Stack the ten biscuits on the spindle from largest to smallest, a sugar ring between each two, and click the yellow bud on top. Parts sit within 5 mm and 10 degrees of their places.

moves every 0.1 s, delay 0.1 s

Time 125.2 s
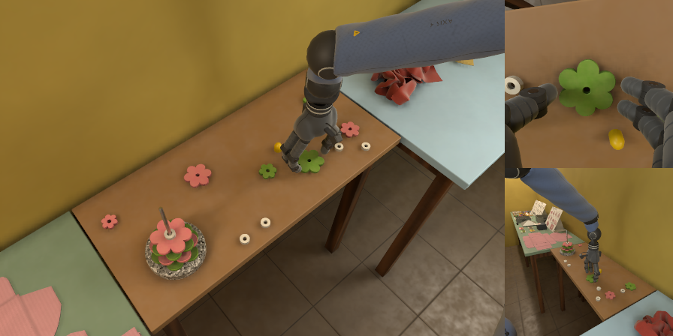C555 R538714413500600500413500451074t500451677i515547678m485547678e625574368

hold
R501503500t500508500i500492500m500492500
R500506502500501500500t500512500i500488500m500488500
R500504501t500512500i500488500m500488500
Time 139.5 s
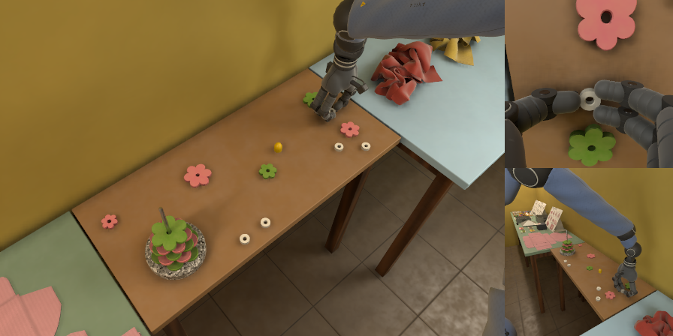C555 R559723460497600497423495437014t500478659i515514661m485516660e612579375

Rt500506497i500498498m500495498
R500496499t500505498m500496498
R498488496t500505498i500497498m500496498
R495479492
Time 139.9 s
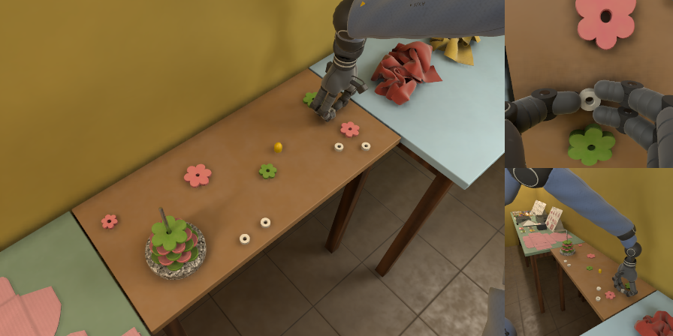C555 R559721459497600497423495437013t500480658i515515660m485516660e612578375

R486471483i500496498m500495498
R478469474
R471472467t500505498m500494498
R468476463i500495497
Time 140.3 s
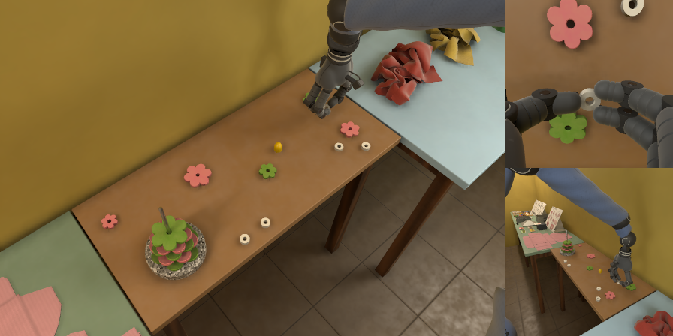C555 R550709450497600498423496437012t500480658i515515660m485516661e614570370

R467478462t500507497i500494497m500493497
R467478463
R467477463i500493497e494491497
R467478462m500492496
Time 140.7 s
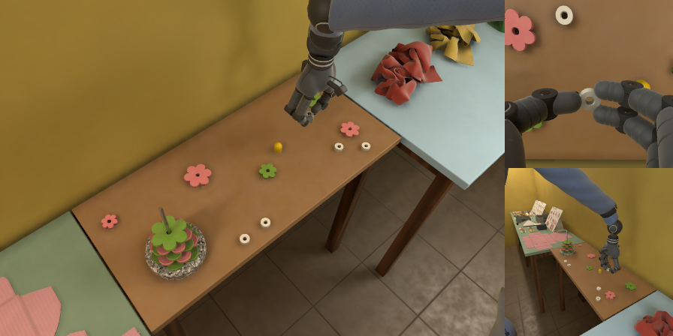C555 R535700434497600498422496437012t500481658i515515660m485515661e614564367

R467478462
R467478462
R467478463
R467478462
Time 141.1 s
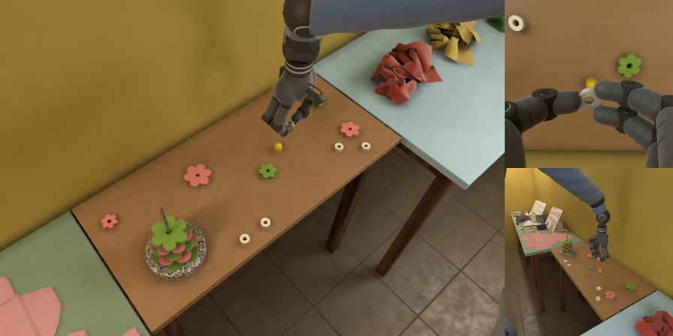C555 R521691418497600498423496437012t500481658i515514660m485515661e611560365

R467478462
R467478462e486495500
R467478462
R466477462
